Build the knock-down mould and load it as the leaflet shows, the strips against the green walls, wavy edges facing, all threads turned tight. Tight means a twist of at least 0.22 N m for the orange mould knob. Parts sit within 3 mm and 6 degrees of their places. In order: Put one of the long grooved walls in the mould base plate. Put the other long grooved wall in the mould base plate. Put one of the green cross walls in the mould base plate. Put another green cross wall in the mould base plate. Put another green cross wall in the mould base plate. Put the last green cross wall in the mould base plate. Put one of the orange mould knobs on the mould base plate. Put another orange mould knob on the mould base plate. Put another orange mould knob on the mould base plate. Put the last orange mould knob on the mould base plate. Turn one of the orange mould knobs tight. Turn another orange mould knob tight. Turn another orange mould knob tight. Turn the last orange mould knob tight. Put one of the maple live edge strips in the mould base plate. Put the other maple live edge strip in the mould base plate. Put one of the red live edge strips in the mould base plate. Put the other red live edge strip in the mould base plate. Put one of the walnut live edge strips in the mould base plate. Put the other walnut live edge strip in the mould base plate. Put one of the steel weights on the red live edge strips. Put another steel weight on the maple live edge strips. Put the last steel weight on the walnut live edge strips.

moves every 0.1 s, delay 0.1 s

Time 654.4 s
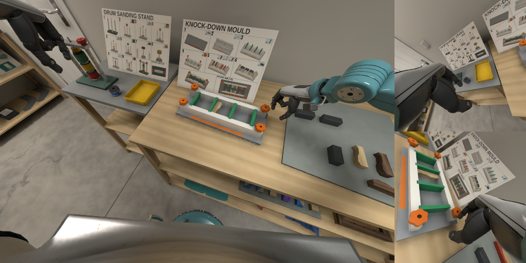C555 R581591335500600500469500595023t515520624i515573626m506543574e631534253 L418541332500600501517501401026t515482624i515424625m506457574e372525264

R548500483500471500500
R550500482500470499500
R551500481500470500500
R553500480500469500500
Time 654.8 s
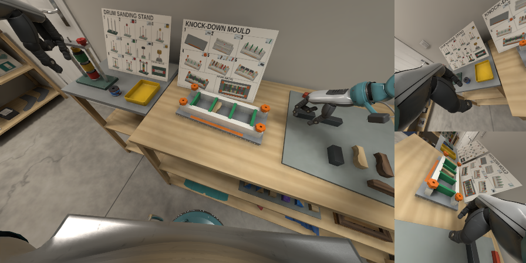C555 R602591327500600500433500574023t515520624i515573626m506543574e635536242 L418541332500600501517501401026t515482624i515424625m506457574e372525264

R554501480500470500500
R550501481499474499500
R544501484499478499500
R537501486499483499500e496498518
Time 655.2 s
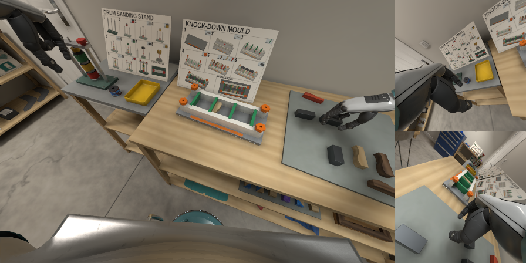C555 R624591319499600501409499541023t515520624i515573626m506543574e635537243 L418541332500600501517501401026t515482624i515424625m506457574e372525264

R531501488499487499500
R524500491499490499500
R516500494499493499500
R508500497
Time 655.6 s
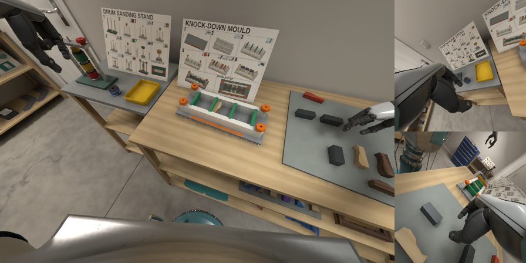C555 R638591313499600501402498522023t515520624i515573626m506543574e633536249 L418540332500600501517501401026t515482624i515424625m506457574e372525264

hold
hold
hold
B504503492
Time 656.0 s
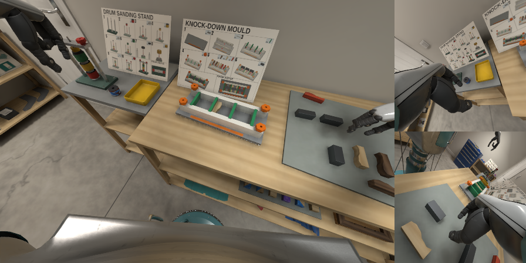C555 R640591312499600500402499519023t515520624i515573626m506543574e632536250 L418540332500600501517501401026t515482624i515424625m506457574e372525264

B512511476
B521519459
B528525446
B532527441
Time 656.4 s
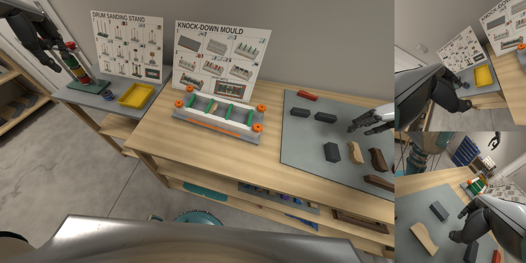C555 R640591313500600500402499519023t515520624i515573626m506543574e632536251 L418540332500600501517501401026t515482624i515424625m506457574e372525265

B530526444
B525521453
B516514468
B506506487
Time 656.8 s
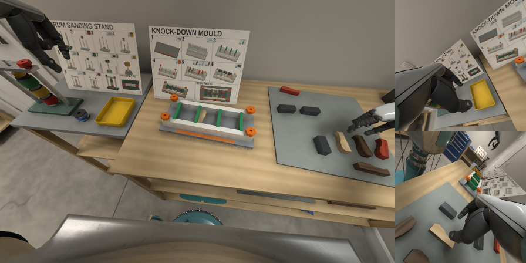C555 R640591312500600500402500519023t515520624i515573626m506543574e633536250 L418540332500600500517500401026t515482624i515424625m506457574e373524264

hold
hold
hold
hold
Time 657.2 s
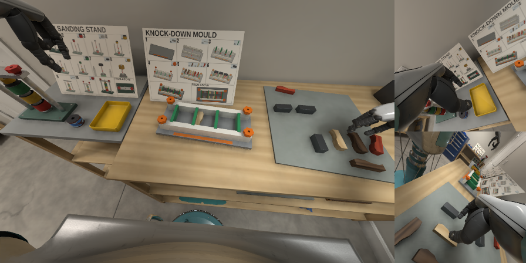C555 R640591313500600500402499519023t515520624i515573626m506543574e632536250 L418540332500600501517501401026t515482624i515424625m506457574e372525265

hold
hold
hold
hold
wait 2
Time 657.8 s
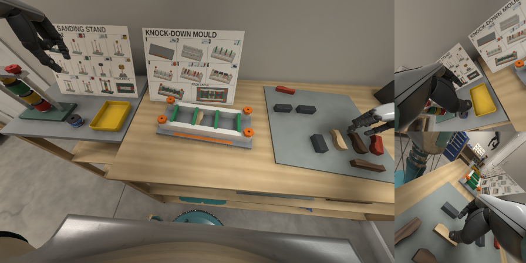C555 R640591312500600500402500519023t515520624i515573626m506543574e632536250 L418540332500600501517501401026t515482624i515424625m506457574e372525264

hold
R501513501
R501526502
R501533503
R501532503
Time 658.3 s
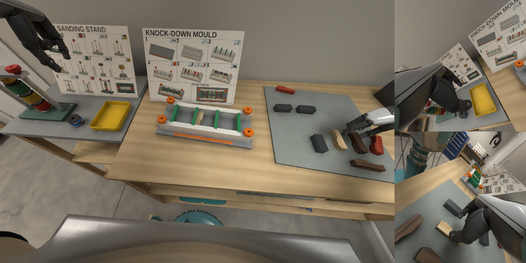C555 R640598313500600500402500519023t515520624i515573626m506543574e632538252 L418540332500600501517501401026t515482624i515424625m506457574e372525264

R501528501500501499500
R500521500
R500511500
hold
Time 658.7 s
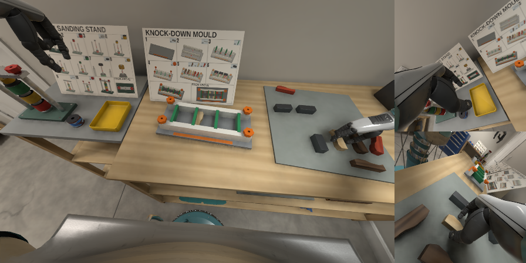C555 R640608313500600500402500520023t515520624i515573626m506543574e630543254 L418540332500600501517501401026t515482624i515424625m506457574e372525264

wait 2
Rt500505500i500494500
hold
Rt500505500i500494500
Rt500504500i500494500
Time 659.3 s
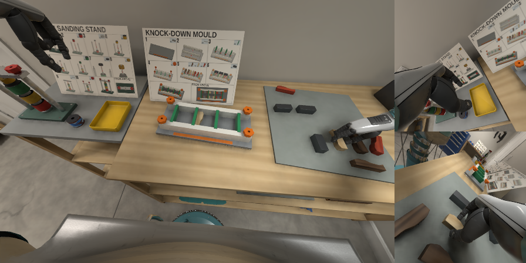C555 R640608313500600500402500520017t515524624i515568626m506543574e630543255 L418540332500600501517501401026t515482624i515424625m506457574e372525264

Rt500503500i500494500
Rt500503500i500494499
Rt500501500i500497499
Rt500506499i501493498m500500499
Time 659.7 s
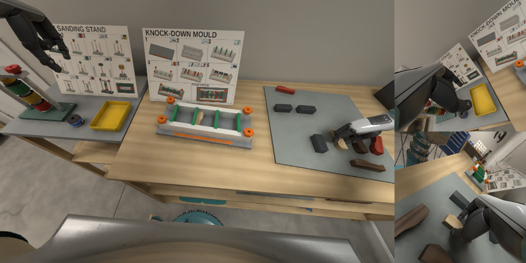C555 R640608314500600500402500520012t515526624i515564626m506543574e630543255 L418540332500600501517501401026t515482624i515424625m506457574e372525264

Rt501513497i502488496m500500497
Rt502516495i503485495
R500497500m500500497
R500491500t501516496i502485495m500500497
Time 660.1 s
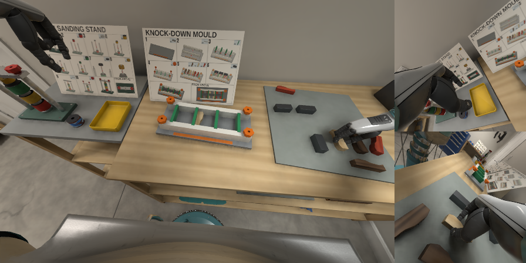C555 R640608313500600500402500520010t515527624i516562625m506543572e630543254 L418540332500600501517501401026t515482624i515424625m506457574e372525264

R500486500t501515496m500500497
R500484500m500500497
R500483500
R499480501m500500497
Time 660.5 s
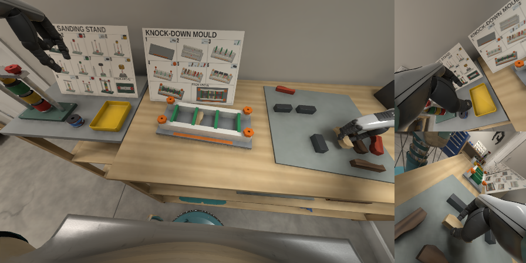C555 R641603313500600500402500520010t515527624i515562625m506544568e631541253 L418540332500600501517501401026t515482624i515424625m506457574e372525264

R494475501
R487471502m500500497e504487491
R474474504e505488490
R460481507e504492489
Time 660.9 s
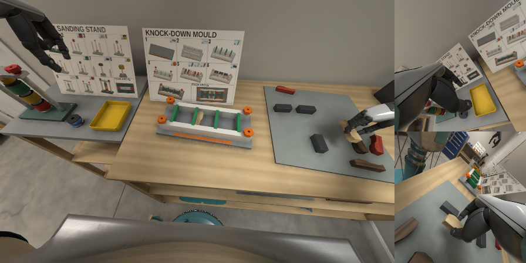C555 R637592314501600500402501520010t515527624i515562625m506544565e632537250 L418540332500600501517501401026t515482624i515424625m506457574e372525264

R448490508m500501498e503496491
R441496509500499501500
R437499510
R436500511
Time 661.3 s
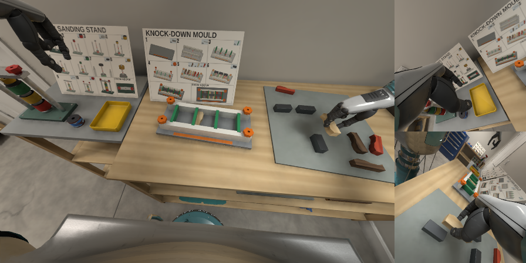C555 R614588318501600500402501519011t515527624i515562625m506545563e633535247 L418540332500600501517501401026t515482624i515424625m506457574e372525264

R435500511
R435500510e493497519
R435500511e491495522
R436500511e488497526
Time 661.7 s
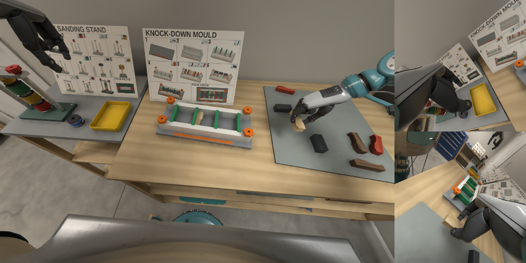C555 R587588323501600500402501519011t515527624i515562625m506545562e631535253 L418540332500600501517501401026t515482624i515424625m506457574e372525264

R436500510e484498531
R436500510e481497533
R436500511e477496535
R436500511e473496536
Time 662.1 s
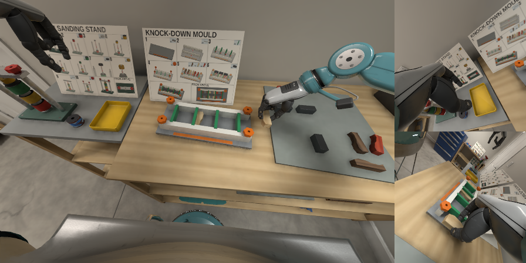C555 R560588327501600500402501519011t515527624i515562625m506545562e625533265 L418540332500600501517501401026t515482624i515424625m506457574e372524264

R436500510e469496536
R437500510e465496535
R441500510e463496532
R446500509e464497527
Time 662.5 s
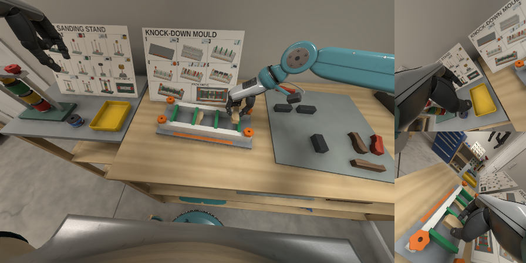C555 R533588332501600499402501519011t515527624i515562625m506545562e612531281 L418540332500600501517501401026t515482624i515424625m506457574e372525264

R454502508e467499522
R461505506e470500518
R471510505e478504512
R483513503e487507507
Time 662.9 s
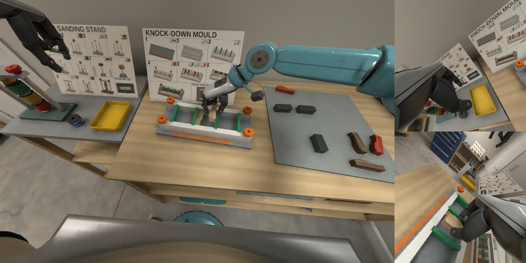C555 R514589335501600500402501519011t515527624i515562625m506545562e597531291 L418540332500600501517501401026t515482624i515424625m506457574e372525264

R493513501500500501500e493507504
R498510500
R500506500
hold
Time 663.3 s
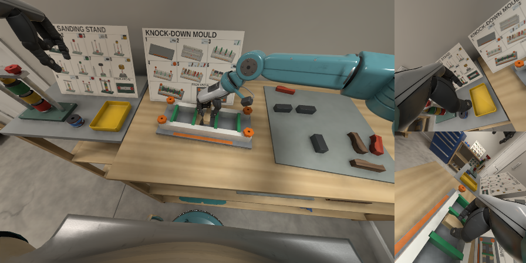C555 R511594335500600499402500519011t515527624i515562625m506545562e593533293 L418540332500600501517501401026t515482624i515424625m506457574e372525264

hold
hold
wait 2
R500500502495501500500
R499500504490502499500
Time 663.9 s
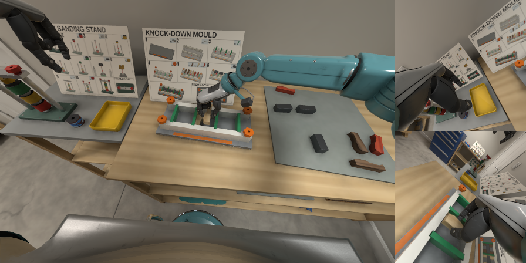C555 R511595335500600500402500519011t515527624i515562625m506545562e593533293 L418540332500600501517501401026t515482624i515424625m506457574e372525264

R499503503492502499500
R499505501
R500505501
R501504503
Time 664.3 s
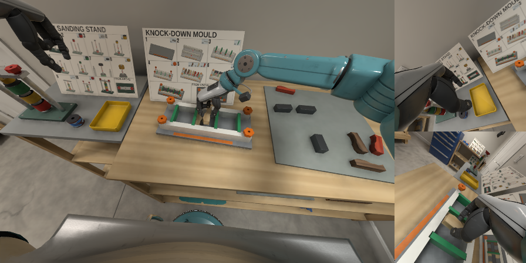C555 R511596336500599490402503521011t515527624i515562625m506545562e590535295 L418540332500600501517501401026t515482624i515424625m506457574e372525264

R500505503
R500507501501500500500
R500508499504500499500
R500508498506500499500
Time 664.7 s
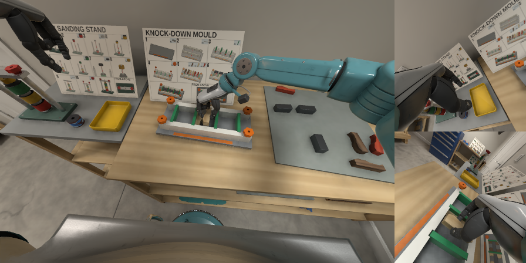C555 R511598337500600490402503521011t516527624i515562625m506545562e590537295 L418540332500600501517501401026t515482624i515424625m506457574e372525264

R500508498507500499500
R500508497507500499500
R500507498505500499500
R500507499e500498500
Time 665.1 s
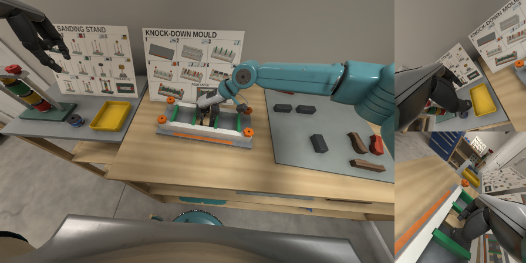C555 R511602336502600500402502521011t515527624i515562625m506545562e592536294 L418540332500600501517501401026t515482624i515424625m506457574e372525264

R499506500
R499504500
hold
hold
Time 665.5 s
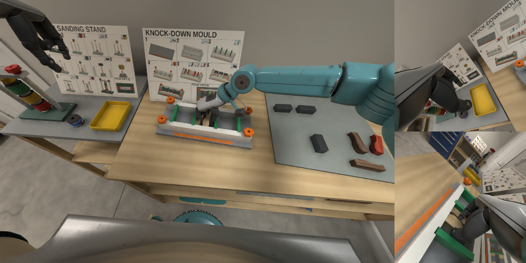C555 R511604336503600502402502521011t515527624i515562625m506545562e591536294 L418540332500600501517501401026t515482624i515424625m506457574e372525264

hold
Rt501508498i501493498
Rt500499500i500499500
Ri500501500
Rt500499500i500501500
